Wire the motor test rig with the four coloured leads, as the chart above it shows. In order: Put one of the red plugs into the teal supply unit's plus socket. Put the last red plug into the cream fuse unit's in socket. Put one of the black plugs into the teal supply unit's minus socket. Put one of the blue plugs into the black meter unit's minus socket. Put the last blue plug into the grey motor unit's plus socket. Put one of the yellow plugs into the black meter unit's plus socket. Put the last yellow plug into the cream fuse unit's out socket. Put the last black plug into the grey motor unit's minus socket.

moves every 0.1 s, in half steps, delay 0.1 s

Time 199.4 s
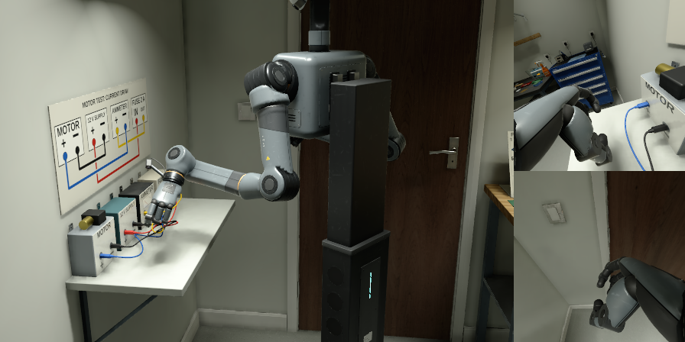C515 R525625796438577515539513591011t517527608i526566609m506544575r487541567e616607714 L425643615469594489497511599025t517482608i527425609m506456575r487459566e515608604

L537476495490512501500
L518488498494508499500
L506496501
hold
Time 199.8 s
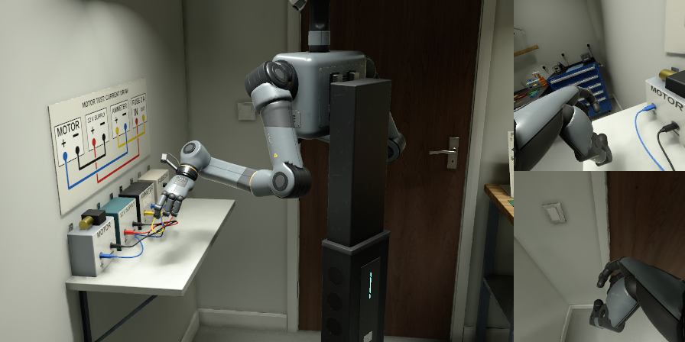C515 R524625796437577515539513591011t517527608i526566609m506544575r487541567e616607714 L431638614467593486505517598025t517482608i527425609m506456575r487459566e523604598

hold
hold
hold
hold
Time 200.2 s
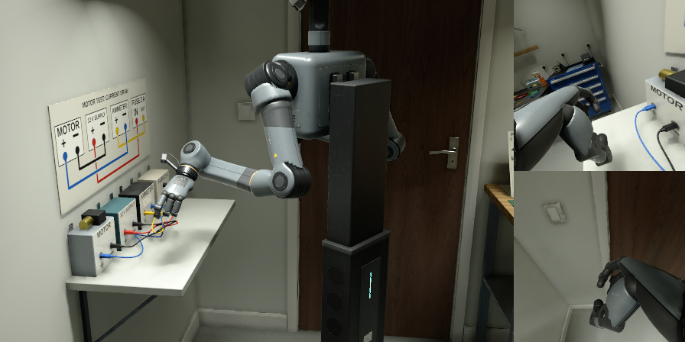C515 R524625796438577515539513591011t517527608i526566609m506544575r487541567e616607714 L431638615467593486505517598025t517482608i527425609m506456575r487459566e523604598

hold
hold
hold
hold
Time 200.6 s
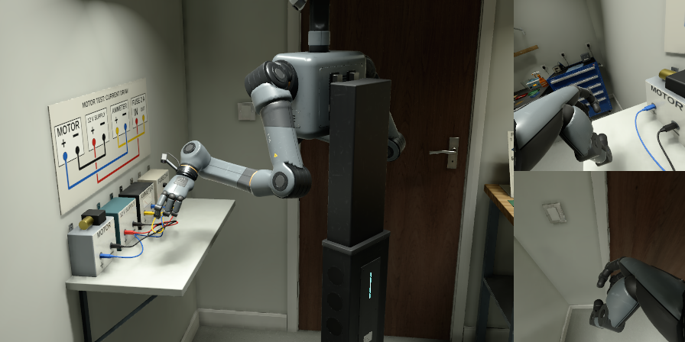C515 R524625796438577515539513591011t517527608i526566609m506544575r487541567e616607714 L431638615467593486505517598025t517482608i527425609m506456575r487459566e523604598

done
